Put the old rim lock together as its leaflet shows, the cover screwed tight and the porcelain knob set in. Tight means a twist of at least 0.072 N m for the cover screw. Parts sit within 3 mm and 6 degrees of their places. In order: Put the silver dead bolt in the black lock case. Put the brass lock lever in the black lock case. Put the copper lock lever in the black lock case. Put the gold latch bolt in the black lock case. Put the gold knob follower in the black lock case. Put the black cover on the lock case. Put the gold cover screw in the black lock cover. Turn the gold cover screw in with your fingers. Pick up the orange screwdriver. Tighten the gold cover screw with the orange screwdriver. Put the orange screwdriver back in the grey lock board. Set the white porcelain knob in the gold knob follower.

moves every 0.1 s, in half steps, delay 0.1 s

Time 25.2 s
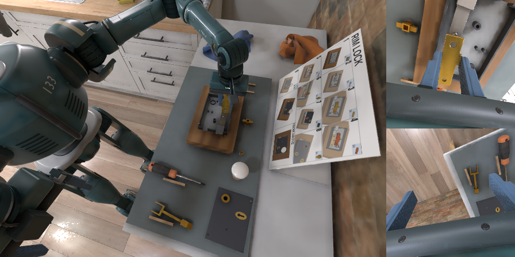C562 R434594259500600500544500590110e393569204 L519639351500600500403500525027e480582414

L499518502
hold
hold
hold
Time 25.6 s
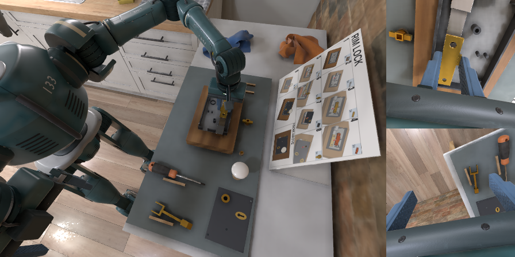C562 R434594259500600500544500590110e393569204 L519644350500600499404500529027e480584415

L503504500
L501508498
L500510500
L500510500
L500510500
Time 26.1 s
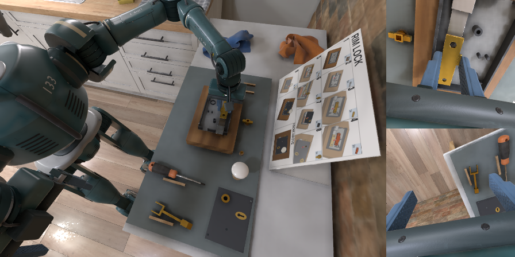C562 R434594259500600500544500590110e393569204 L519645350500600499404500529027e480584414

L500508500
L500508500
L500508500
L500510500
